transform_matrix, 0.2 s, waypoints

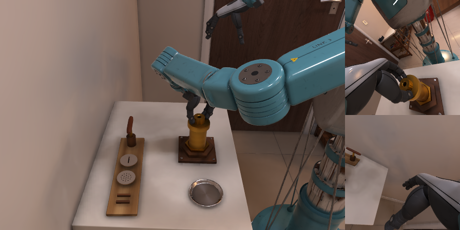R 468 -67 290, 0 0 -100, 100 0 0, 96, tips 15 -13 123, 21 106 124, 4 106 125. L 445 201 137, 0 1 -100, 47 88 1, 36, tips 16 -21 124, 24 -72 126, 6 -72 125. Base. Camera 208 888 657, 35 -74 -58, -90 -44 1
right matrix: 0.000 1.000 -0.001 0.468 1.000 0.000 0.000 -0.067 0.000 -0.001 -1.000 0.290; gripper: 0.096; thumb: 0.015 -0.013 0.123; index: 0.021 0.106 0.124; middle: 0.004 0.106 0.125
left matrix: -0.882 0.471 0.004 0.445 0.472 0.882 0.006 0.201 -0.001 0.007 -1.000 0.137; gripper: 0.036; thumb: 0.016 -0.021 0.124; index: 0.024 -0.072 0.126; middle: 0.006 -0.072 0.125
base: 0.000 0.000 0.000

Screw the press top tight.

right matrix: 0.000 1.000 0.000 0.468 1.000 0.000 -0.001 -0.067 -0.001 0.000 -1.000 0.290; thumb: 0.015 -0.012 0.123
left matrix: -1.000 -0.025 0.007 0.445 -0.025 1.000 0.000 0.201 -0.007 -0.001 -1.000 0.138
